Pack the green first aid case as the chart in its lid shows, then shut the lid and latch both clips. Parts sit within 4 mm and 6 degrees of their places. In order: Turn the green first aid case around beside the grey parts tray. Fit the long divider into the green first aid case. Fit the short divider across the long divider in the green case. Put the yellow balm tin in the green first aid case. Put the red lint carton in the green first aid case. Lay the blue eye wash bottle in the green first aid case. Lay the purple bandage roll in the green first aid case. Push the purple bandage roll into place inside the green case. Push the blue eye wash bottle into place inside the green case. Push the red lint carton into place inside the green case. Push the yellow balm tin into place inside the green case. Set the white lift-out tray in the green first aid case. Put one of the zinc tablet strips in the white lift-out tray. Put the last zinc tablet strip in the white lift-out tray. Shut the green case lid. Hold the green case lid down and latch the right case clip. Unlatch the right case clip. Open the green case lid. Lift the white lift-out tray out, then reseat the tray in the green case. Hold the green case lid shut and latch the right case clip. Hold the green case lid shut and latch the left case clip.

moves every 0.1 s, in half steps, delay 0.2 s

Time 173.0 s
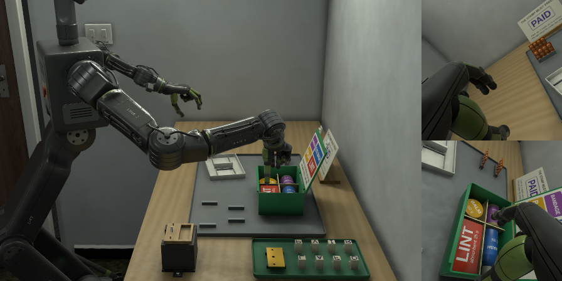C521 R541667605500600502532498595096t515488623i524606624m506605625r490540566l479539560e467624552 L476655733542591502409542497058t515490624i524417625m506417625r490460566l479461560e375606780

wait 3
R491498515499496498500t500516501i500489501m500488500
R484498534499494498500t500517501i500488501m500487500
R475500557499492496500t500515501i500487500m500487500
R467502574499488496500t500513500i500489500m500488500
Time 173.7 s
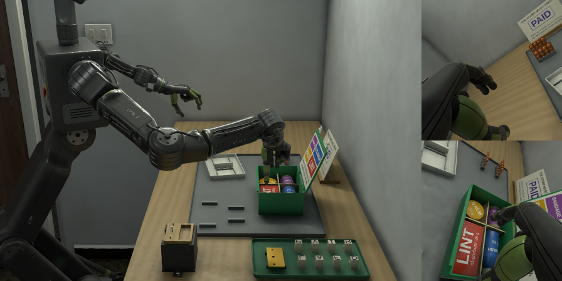C521 R540667609501600502530498595082t515500624i523596626m506597625r490540566l479539560e467625553 L476655733542591502409542497058t515490624i524417625m506417625r490460566l479461560e375606780

R460502589498484494500t500515500i500488500m500488500
R459502594498484494500t500514500i500487500m500488500
R457502595498484494500t500505500i500488500m500488500
R458502592498484494500t500502500i500495500m500495500e515514533
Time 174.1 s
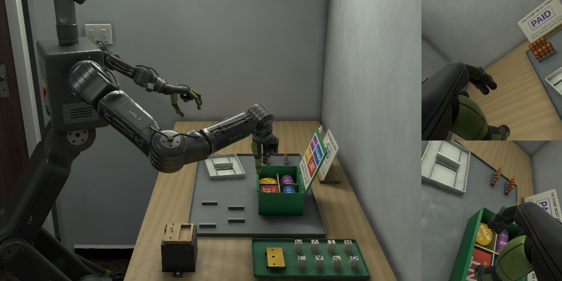C521 R532668627505600501520498598051t515516624i523582625m506582625r490540566l479539560e468629557 L476655733542591502409542497058t515490624i524417625m506417625r490460566l479461560e375606780

R460508591501486494500t500502500i500495500m500495500e515516538
R460514589501486494500m500497500
R462520585498486494500t500501500i500498500m500499500
R464526584498486494500t501505499i500496499m500497499r500500498l500501498
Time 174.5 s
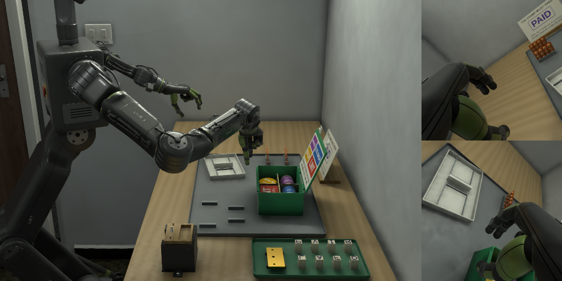C521 R523670646509600502509498600041t515519624i523575625m506575625r490540566l479539560e471633565 L476655733542591502409542497058t515490624i524417625m506417625r490460566l479461560e375606780

R463530582499486496500t500502500i500499500m500499500r499500500l500501500
R462532580499486496500t501506499i500497499m500497499r500500498l500500498
R465532578499486496500t500498501i500501501m501500501r500500501l500500501
R466532580499486496500
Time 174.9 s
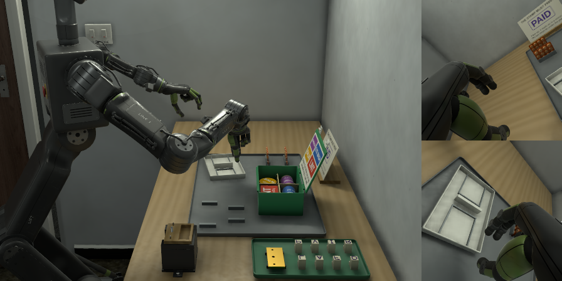C521 R516676665513599501498499600035t515522624i523572625m506573625r490540565l479539559e472638576 L476655733542591502409542497058t515490624i524417625m506417625r490460566l479461560e375606780

R467530577501488494500
R469526569501490494500t500499500
R475520550499492496500
R483514533499494496500
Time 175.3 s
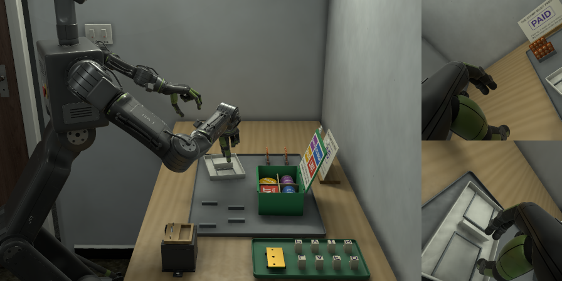C521 R509683681516599503489499599038t515520625i524573626m507573625r490540566l478539560e473642589 L476655733542591502409542497058t515490624i524417625m506417625r490460566l479461560e375606780

R491506515
R497500502500498500500
R499498498
hold
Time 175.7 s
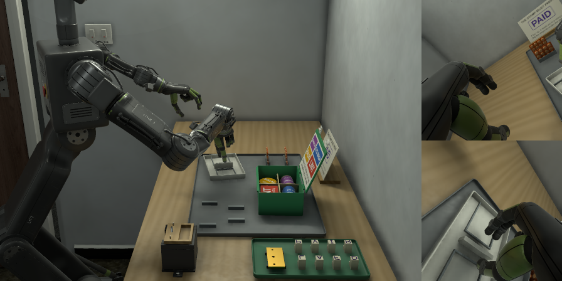C521 R506685686518598502486500599038t515521625i524573626m507573625r490540566l478539560e472643593 L476655733542591502409542497058t515490624i524417625m506417625r490460566l479461560e375606780

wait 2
R499498496
hold
R499498496
hold
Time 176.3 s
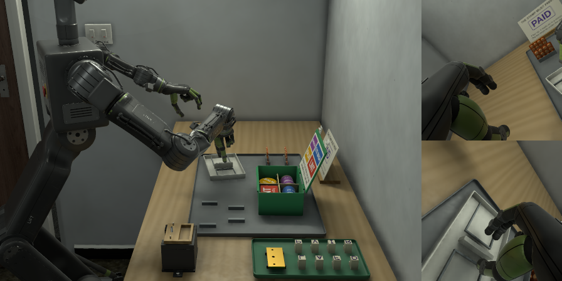C521 R507685686518598503485500599038t515521625i524573626m507573625r490540566l478539560e472643593 L476655733542591502409542497058t515490624i524417625m506417625r490460566l479461560e375606780

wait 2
Rt504502500i501504500m500501500
Rt528514498i502522499m500512502r500499505l500500501
Rt548536486i502544491m499532502r498509535l500500516
Rt549555469i502560475m498565488r494551554l493522540
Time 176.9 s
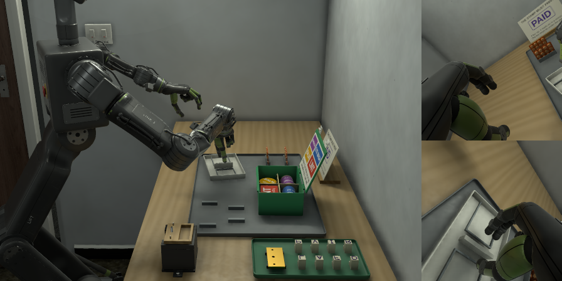C521 R507685686518598503485500599039t522523625i524579626m507576626r490540567l478539560e472643593 L476655733542591502409542497058t515490624i524417625m506417625r490460566l479461560e375606780

Rt523564456m498564478r493595533l481564537
Rt494554460i500524484m498545476r494596498l479577513
Rt485532476i500509491r498560477l486560490
Rt489513490i500503498m500504496l495525487
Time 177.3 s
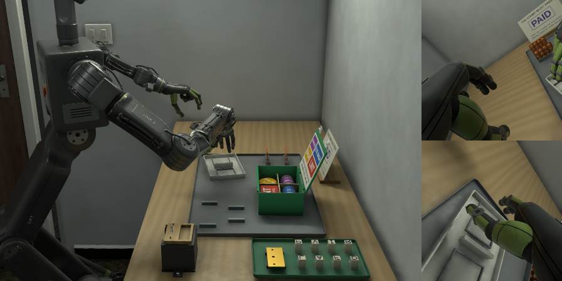C521 R507685686518598503485500599037t569590584i526638603m505646609r483623614l463593604e472643593 L476655733542591502409542497058t515490624i524417625m506417625r490460566l479461560e375606780

Rt498497506i501494505m500476516r500495504l500506496
Rt493488514i502482515m500420517r503452522l503482511
Rt485482518i503476517m501394478r506405502l513438509
Rt477481514i502481512m501418443r507406455l518421476
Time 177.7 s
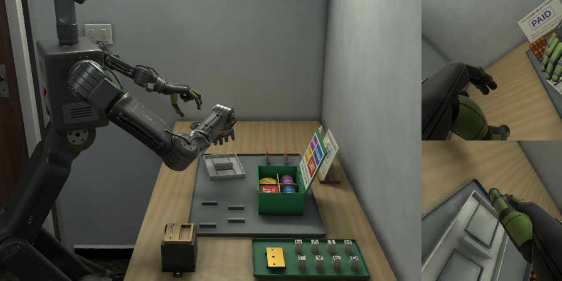C521 R507685686518598503485500599014t557598582i527634607m504622622r483630610l459615593e472643593 L476655733542591502409542497058t515490624i524417625m506417625r490460566l479461560e375606780

Rt482487506i501490506r505441442l515441453
Rt488494501i500493504r502485459l508478456
Rt496497500i500494503m500500492l503499480
Rt499497502r500501494l501501494
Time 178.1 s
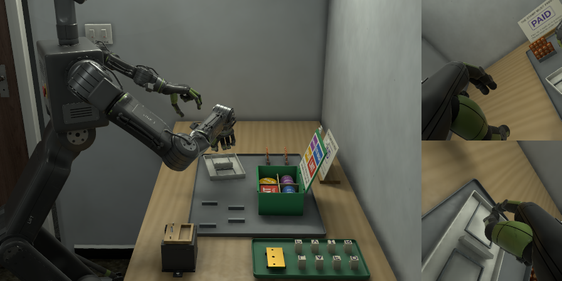C521 R507685686518598503485500599000t534581594i529615619m505540567r490536565l477537560e472643593 L476655733542591502409542497058t515490624i524417625m506417625r490460566l479461560e375606780

R503494491t501497502
R510488479501502502500t500498500r500501496
R521478460
R533468437501502502500
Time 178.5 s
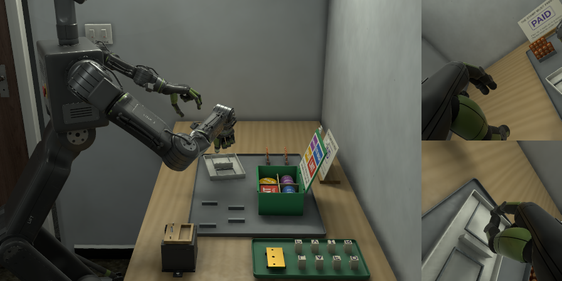C521 R508684684517598503486500599000t533578595i529610621m505540564r490537559l478538554e473643591 L476655733542591502409542497058t515490624i524417625m506417625r490460566l479461560e375606780

R540460423504504502500
R543456416504504502500
R545456413502504503500
R548454413502504503500
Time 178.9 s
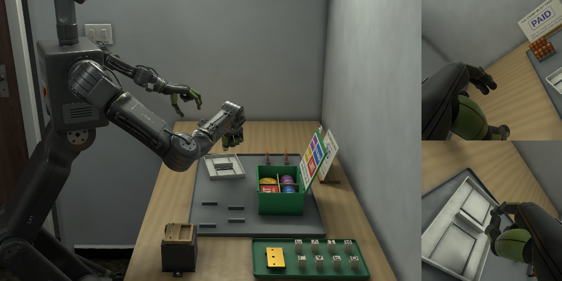C521 R516677669516599504488498599000t533578594i529610621m505540564r490537559l478538554e474639580 L476655733542591502409542497058t515490624i524417625m506417625r490460566l479461560e375606780

R548458413502504503500
R548458413502504503500
R545470413503506505500
R545486413504510507500
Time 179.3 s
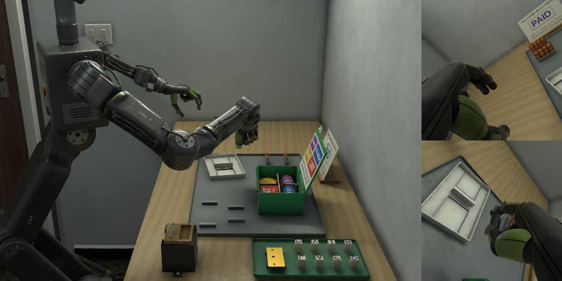C521 R527668651513599505491496600000t533578594i529610621m505540564r490537559l478538554e474632571 L476655733542591502409542497058t515490624i524417625m506417625r490460566l479461560e375606780

R546508414506512508500
R548524413507516510500
R544538418508516512500
R539544429507514510500
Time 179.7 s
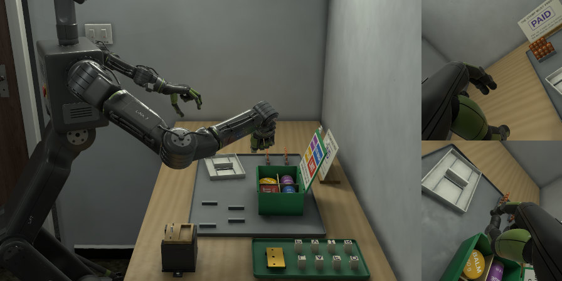C521 R538669632507599509501491600000t533578594i529610621m505540564r490537559l478538554e473630566 L476655733542591502409542497058t515490624i524417625m506417625r490460566l479461560e375606780

R530546447506512508500
R517548467503508505500
R507548486
R501540494
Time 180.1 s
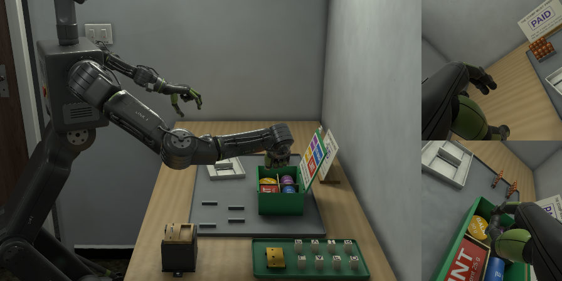C521 R545680620501599513510487599000t533578594i529610621m505540564r490537559l478538554e473631568 L476655733542591502409542497058t515490624i524417625m506417625r490460566l479461560e375606780

R497528499
R497516499
R497506499
hold
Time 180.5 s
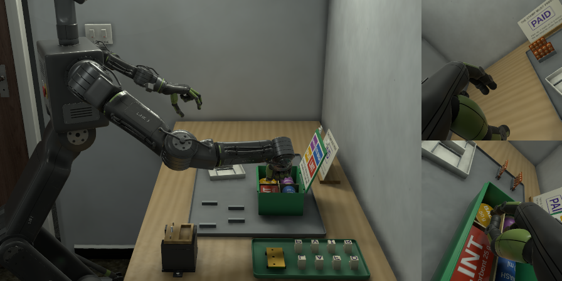C521 R545687620501599513510487599000t533578594i529610621m505540564r490537559l478538554e473633571 L476655733542591502409542497058t515490624i524417625m506417625r490460566l479461560e375606780

R498498501
hold
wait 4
R497496502e503494498
hold
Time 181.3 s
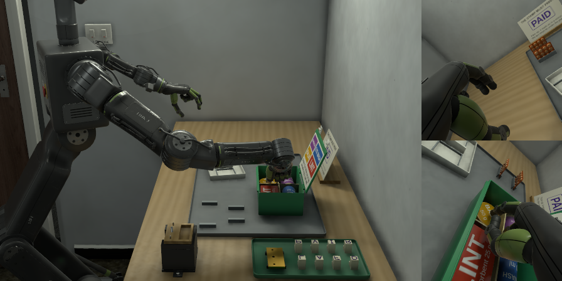C521 R545687620502599512510487599000t533578594i529610621m505540564r490537559l478538554e473633571 L476655733542591502409542497058t515490624i524417625m506417625r490460566l479461560e375606780

hold
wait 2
R497500499
hold
R497500499
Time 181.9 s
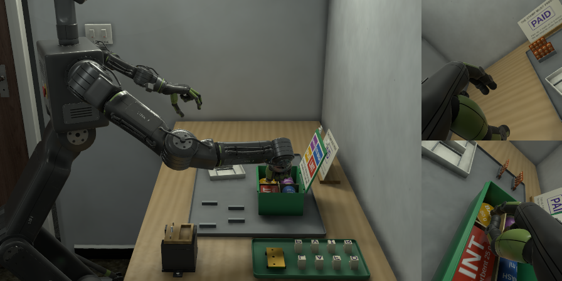C521 R545687620502599512510487599000t533578594i529610621m505540564r490537559l478538554e473633570 L476655733542591502409542497058t515490624i524417625m506417625r490460566l479461560e375606780

R499500498
R497502499
R498500501
R498500501
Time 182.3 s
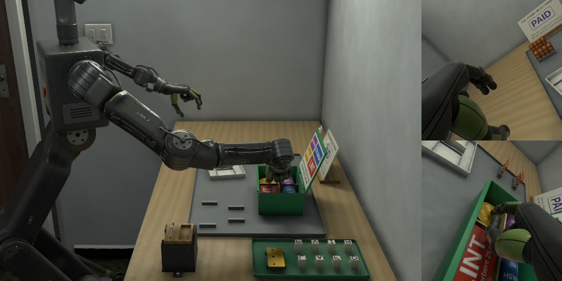C521 R545688620502599512510487599000t533578594i529610621m505540564r490537559l478538554e473633570 L476655733542591502409542497058t515490624i524417625m506417625r490460566l479461560e375606780

hold
R497500499
hold
R497500502
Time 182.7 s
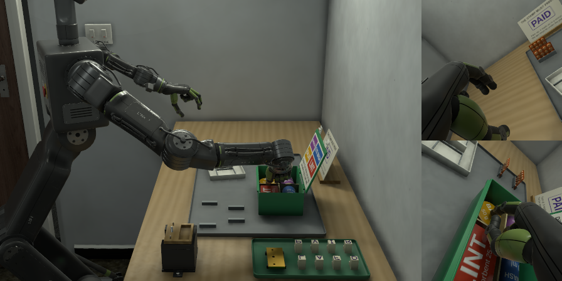C521 R545688620502599512510487599000t533578594i529610621m505540564r490537559l478538554e473633571 L476655733542591502409542497058t515490624i524417625m506417625r490460566l479461560e375606780

R498500504
R498500504
R498500504
R498502504
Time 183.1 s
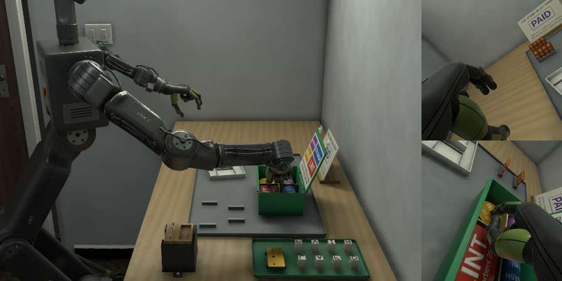C521 R545689620502599513510487599000t533578594i529610621m505540564r490537559l478538554e474633571 L476655733542591502409542497058t515490624i524417625m506417625r490460566l479461560e375606780

hold
R498500501i499500500
hold
hold
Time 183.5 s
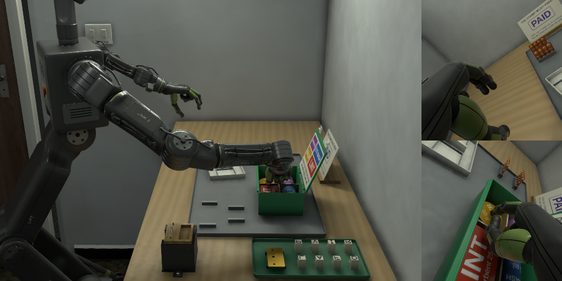C521 R545689621502599513510487599000t533578594i529610621m505540564r490537559l478538554e474633572 L476655733542591502409542497058t515490624i524417625m506417625r490460566l479461560e375606780

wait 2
R498500501
hold
R499500503
hold
R498500504
hold
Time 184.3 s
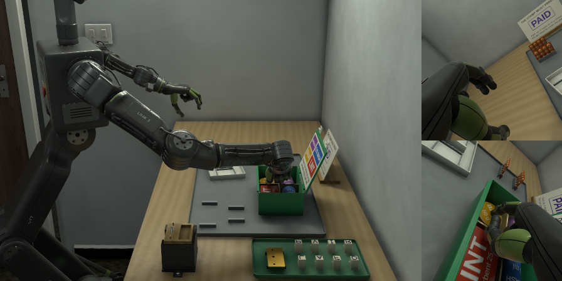C521 R545689621502599513510487599000t533578594i528610621m505540564r490537559l478538554e474633572 L476655733542591502409542497058t515490624i524417625m506417625r490460566l479461560e375606780

Ri500499501
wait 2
R499500498i501500500
R498500497
Ri501499500
R496498498i501500500
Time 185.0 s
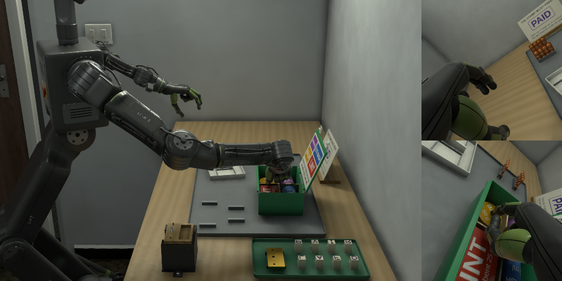C521 R545689622502599513510487599000t533578594i529610621m505540564r490537559l478538554e474633572 L476655733542591502409542497058t515490624i524417625m506417625r490460566l479461560e375606780

R495496496
R497490495i500499500
R497472499i500499500
R498452501i499499500
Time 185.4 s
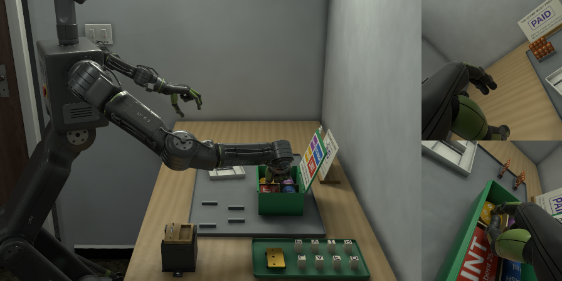C521 R545689621501599513510487599000t533578594i530611621m505540564r490537559l478538554e473633571 L476655733542591502409542497058t515490624i524417625m506417625r490460566l479461560e375606780

R498432501
R497424499
R498434501
R497454499
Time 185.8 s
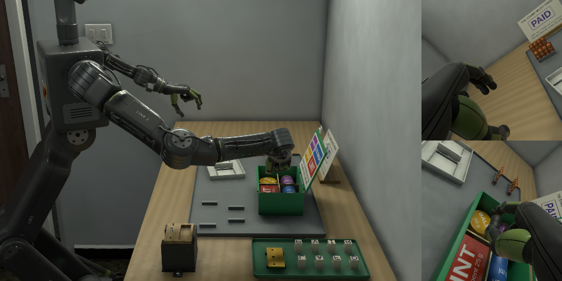C521 R545676621502599512510487599000t533578594i529610621m505540564r490537559l478538554e474630567 L476655733542591502409542497058t515490624i524417625m506417625r490460566l479461560e375606780

R497474499
hold
hold
hold
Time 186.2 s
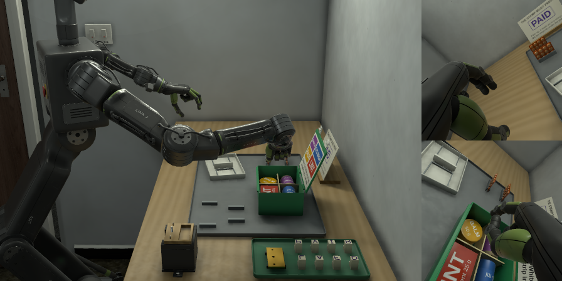C521 R545670621502599512510487599000t533578594i529610621m505540564r490537559l478538554e474628566 L476655733542591502409542497058t515490624i524417625m506417625r490460566l479461560e375606780

R498498501t500498502
Rt499485516i499499501m500499512
Rt495462529i497495503m500510541r500500501l500500501
Rt489427529i496496503m500541558r500502505l500501503
Rt486433517i496499501m501565547r500501505l501500503
Rt488452504i498499501l501501504
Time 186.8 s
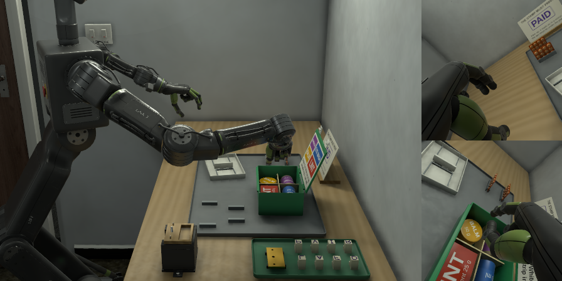C521 R545670621502599513510487599003t531556616i527608623m504540590r490537559l478538555e474628566 L476655733542591502409542497058t515490624i524417625m506417625r490460566l479461560e375606780

Rt492479497r500500502
Rt496485496m500512499r500501501l500501502
Rr500501501
Rr500501501
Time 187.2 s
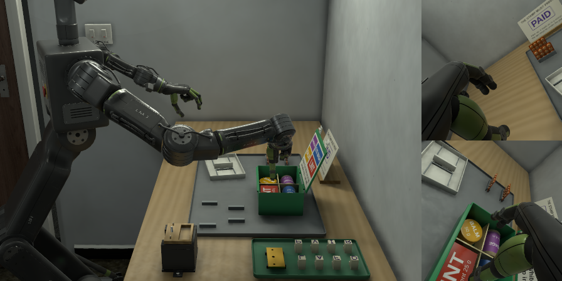C521 R545670621502599513510487599092t517497626i524605624m506602625r490538564l479539559e474628566 L476655733542591502409542497058t515490624i524417625m506417625r490460566l479461560e375606780

Rm500501500r500501501
Rr500501501
hold
Rt500504501i500497501m500497500
R492496510499498498500t500517501i500486501m500487500
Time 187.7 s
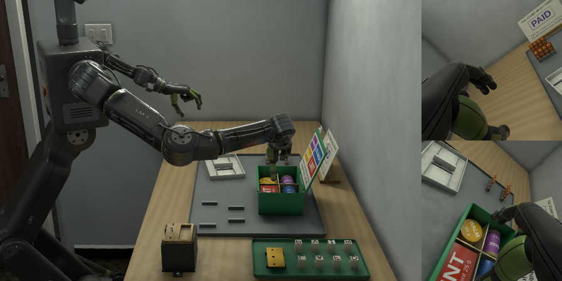C521 R545670621502599513510487599096t515488623i524606624m506606625r490540566l479539560e474628566 L476655733542591502409542497058t515490624i524417625m506417625r490460566l479461560e375606780

R483494525495496496500i500486501
R471492548493490493500t500513500i500489499m500487500
R459488568493484490500t500513500i500490499m500487500
R451490582492484488500t499514500i500488500m500488500
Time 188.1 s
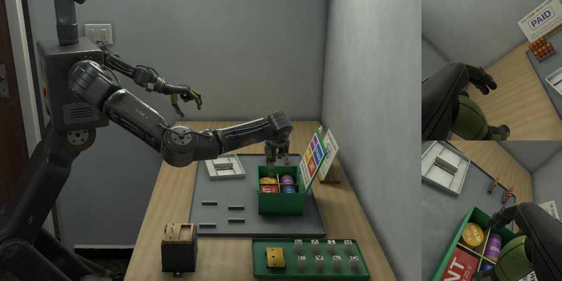C521 R542669626504599510506490599073t516504624i524591625m506593625r490540566l479539560e474629566 L476655733542591502409542497058t515490624i524417625m506417625r490460566l479461560e375606780

R449496586492486488500t500509500i500486500m500488500e504508514
R450506584493488490500t500505500i500494500m500494500
R452516580496492493500t500503500i500495500m500495500
R454524579498494497500t500499500i500500501m501500500
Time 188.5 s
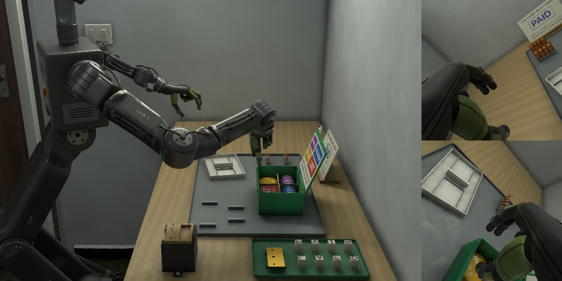C521 R531669644512599505495496600047t515516624i524577625m506579625r490540566l479539560e474631569 L476655733542591502409542497058t515490624i524417625m506417625r490460566l479461560e375606780

R454528579499496498500t500503500i500497500m500498500r500500499l500500499
R455530577498496497500t500499500i500499500m501500500r500500501l501500500
R454530576498496497500t500505500i500497500m500497500r500500499l500500499
R456528575498496497500t499500500i500499500m500500501r500500501l500500501
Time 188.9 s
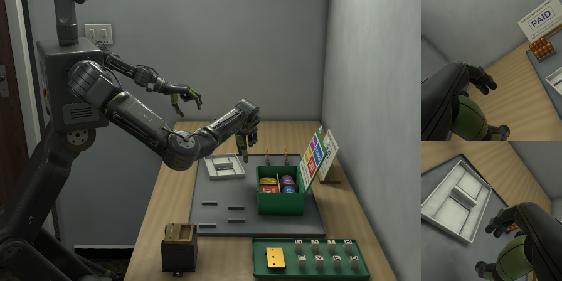C521 R522675661514599503491498600044t515518624i524575625m506578625r490540565l479539559e474636576 L476655733542591502409542497058t515490624i524417625m506417625r490460566l479461560e375606780

R456528575498496497500t500505500i500498500m500498500r500500499l500500499
R457526574498496497500t500499500i500501500r500500501l500500501
R459526568499496498500
R467520555
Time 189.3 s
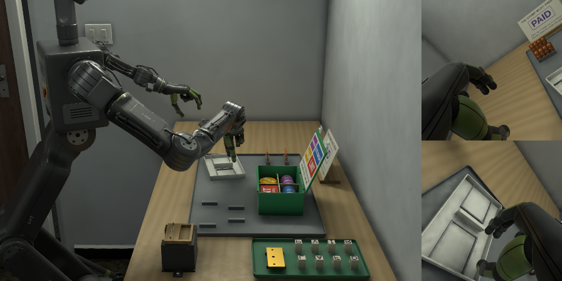C521 R512681677516599502488500599040t515520624i524574625m507576625r490540565l478539559e474641587 L476655733542591502409542497058t515490624i524417625m506417625r490460566l479461560e375606780

R477514537501498497500
R486506519
hold
hold
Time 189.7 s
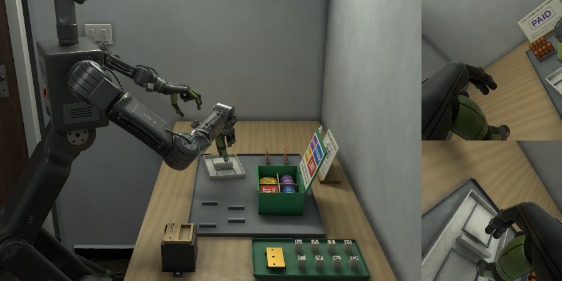C521 R507685687518598502486501599042t515518624i524575626m507576625r490540566l478539560e473643594 L476655733542591502409542497058t515490624i524417625m506417625r490460566l479461560e375606780

hold
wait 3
R499500496
hold
R501498497
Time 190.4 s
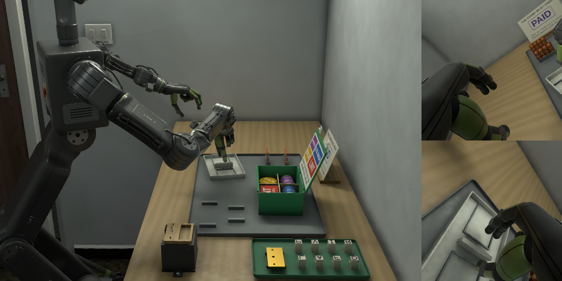C521 R507685687518598502486500599042t515518624i524575626m507576625r490540566l478539560e473643593 L476655733542591502409542497058t515490624i524417625m506417625r490460566l479461560e375606780

hold
hold
Rt500508500i500491500m500492500
R499500498t500503500i500498500m500499500l501500499
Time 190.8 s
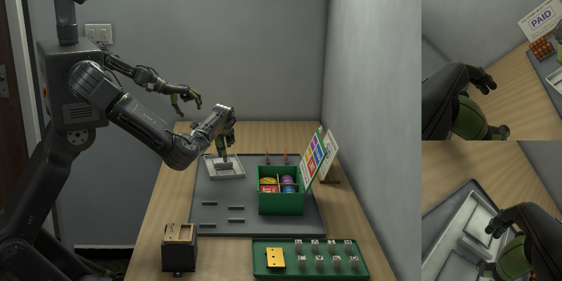C521 R507685686518598502486500599042t515518624i524575626m507576625r490540566l478539560e473643593 L476655733542591502409542497058t515490624i524417625m506417625r490460566l479461560e375606780

R499504498t500507499i499496499m500497499r500500497l501501498
R499506498t500504500i500494500m500495500r499500500l501500500
R499506498i500495500m500496500
R499504498i500496500m500496500r500500501l500500501
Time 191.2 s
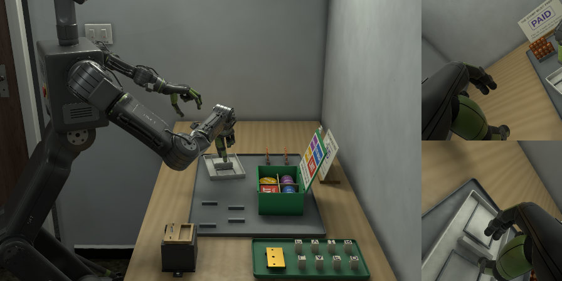C521 R507686687518598502486500599030t515525624i523569625m507571625r490540565l479539559e473644594 L476655733542591502409542497058t515490624i524417625m506417625r490460566l479461560e375606780

R500504500t500504500i500497500m500496500
R502504499t500503500m500498500
R501508497m500497500
R499510498t500503499i500498499
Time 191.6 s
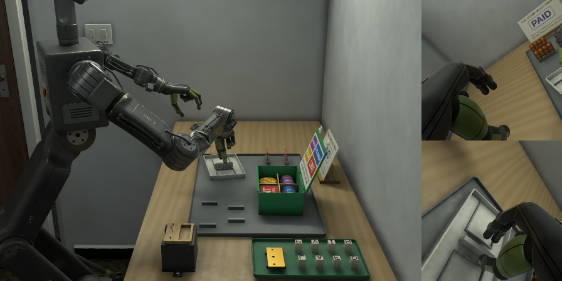C521 R507688687518598502486500599021t515529624i524564626m507566625r490540566l479539560e472644594 L476655733542591502409542497058t515490624i524417625m506417625r490460566l479461560e375606780

R499514498500498500500t500503500i500498500m500496500
R499518498t500503500i500498500m500499500
R499518498t500505498i499497499m500498499r500500497l500500497
R499512498t500501500i500499500m500499500r499500500l500499500
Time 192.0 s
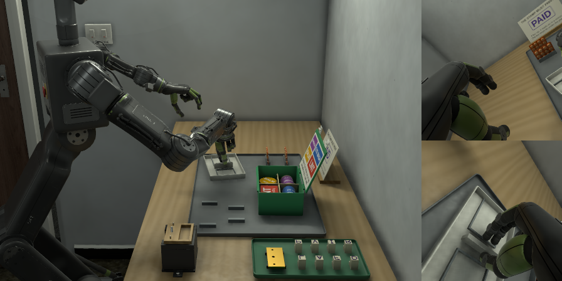C521 R507691687518598502485501599016t515532624i524562625m507563625r490540566l479539560e471645594 L476655733542591502409542497058t515490624i524417625m506417625r490460566l479461560e375606780

R499506498t500499500i500501500r500500501l500500501
Rt500496501m500501501
Rt500502500i500499500m500499500r500500499l500500499
Rt500504499m500498499r500500497l501500497
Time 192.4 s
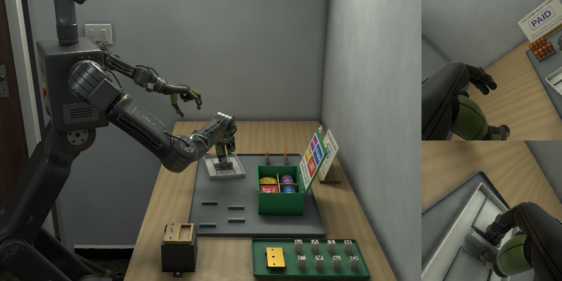C521 R507693687518598502485500599012t515534623i523560625m507562625r490540566l478539560e471646595 L476655733542591502409542497058t515490624i524417625m506417625r490460566l479461560e375606780

Rt501506499i500498500m499497499
Rt501509497i500496499m499495498r500500497l501501497
Rt501508498r500500497
Rt500505499l501500498
Rt500502499m500499500r500500497l500500498
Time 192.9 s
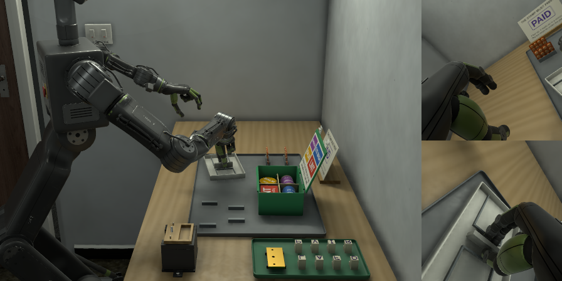C521 R507693687518598502485500599005t516539623i524558625m506559624r490540562l479540556e471646595 L476655733542591502409542497058t515490624i524417625m506417625r490460566l479461560e375606780

Rt500503499m500498500l500500498
Rr500501497l500500498
Rl500501498
R499496498t500504499r500501498l500501498
R499494498
R499490498r500501499l500501499
R499484498t500505499l500501499
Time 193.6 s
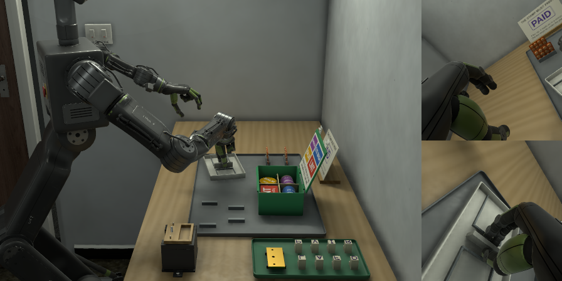C521 R507693687518598502485500599005t516538623i524558625m506558624r490541558l478541552e471646595 L476655733542591502409542497058t515490624i524417625m506417625r490460566l479461560e375606780

R499476498r499501499
R499468498i499497499r499501499
R499468498i499496499m500497499
R498474497t501507498r500501499
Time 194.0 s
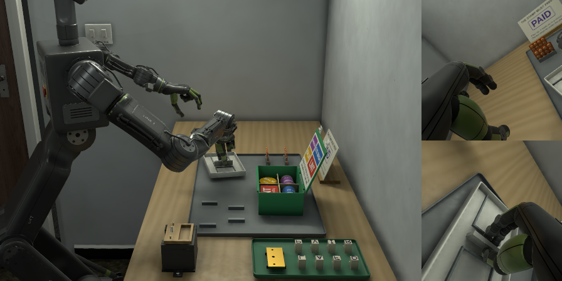C521 R507690687518598502485500599005t515538623i524558625m506558624r490542557l478542551e472644594 L476655733542591502409542497058t515490624i524417625m506417625r490460566l479461560e375606780

R498486497t501508497i499495498m500496498
Rt501509497
Ri499494498m500495498
hold
